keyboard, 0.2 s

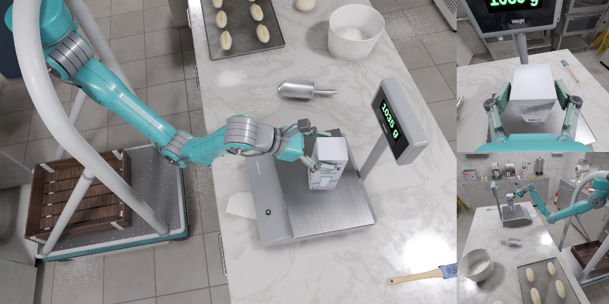R 175 752 388, 91 41 -4, -5 0 -100, 79. Camera 1930, -9 88 47, 99 10 0

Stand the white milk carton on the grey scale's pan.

> a21 r9 w1 z17
